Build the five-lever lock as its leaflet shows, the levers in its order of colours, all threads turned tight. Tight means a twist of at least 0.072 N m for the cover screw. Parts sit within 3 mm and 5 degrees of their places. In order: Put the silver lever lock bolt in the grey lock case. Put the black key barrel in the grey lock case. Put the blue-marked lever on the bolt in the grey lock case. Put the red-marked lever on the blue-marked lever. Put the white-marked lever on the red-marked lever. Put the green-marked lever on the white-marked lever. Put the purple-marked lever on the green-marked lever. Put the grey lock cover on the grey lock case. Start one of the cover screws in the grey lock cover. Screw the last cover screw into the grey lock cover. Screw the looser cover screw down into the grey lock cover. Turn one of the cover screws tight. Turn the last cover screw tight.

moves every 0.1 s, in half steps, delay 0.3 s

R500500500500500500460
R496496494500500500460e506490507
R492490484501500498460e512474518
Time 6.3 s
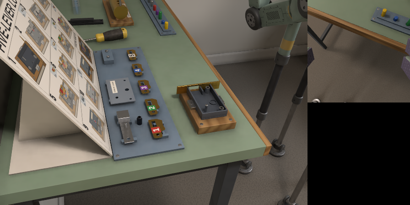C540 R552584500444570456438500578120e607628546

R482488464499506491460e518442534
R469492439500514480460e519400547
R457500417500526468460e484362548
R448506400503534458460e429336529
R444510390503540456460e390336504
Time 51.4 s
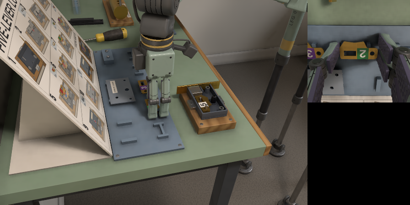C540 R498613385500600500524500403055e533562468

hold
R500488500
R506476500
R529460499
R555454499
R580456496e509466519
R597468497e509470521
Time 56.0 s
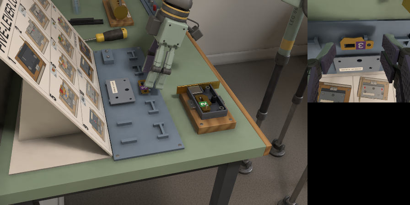C540 R496608405469594484526492404066e540560502

hold
R500500500
R498502499504500491500
R493508497512500477500
R489512495519500465500
R489514495521500461500
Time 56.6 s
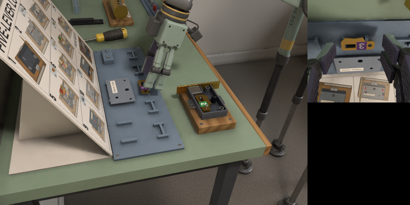C540 R496608405469594485526492404066e539560500

R493514497516500468500
R496514498510500480500
R500512500506500492500
R500508500
R500504500500500500460
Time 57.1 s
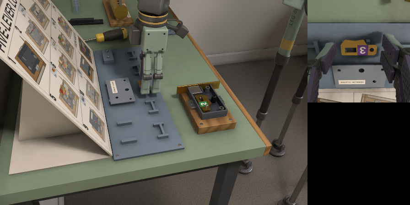C540 R493611404498600498525499403066e534562485

R500500500500500500460
R500500500500500500460
R500500500500500500460
R500500500500500500490
R500500500500500500490
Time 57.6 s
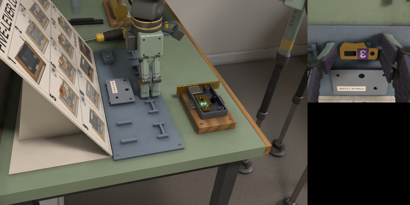C540 R493613404500600500525500403057e534563484

R500500500500500500490
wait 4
R501490498e503488499
R506478496
R524464484
R546458472
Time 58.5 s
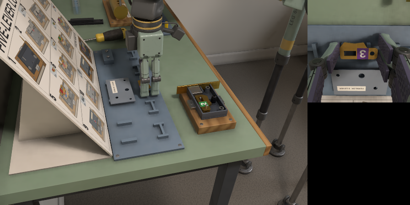C540 R493613404500600500525500403055e534562484

R569460459e506472485
R581468451e505474478
R587480447e504480476
R590486446e502486470
R581494451e501490472
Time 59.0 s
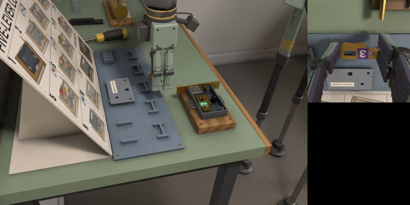C540 R505603398500600500525500403055e535556481

R570502458e500494474
R546510472
R528514484
hold
R503504499
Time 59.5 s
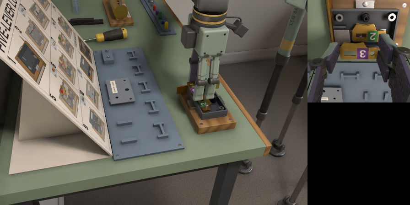C540 R525601385500600500525500403055e536553473

hold
hold
R500504500
R500508500
R500510500
R500508500
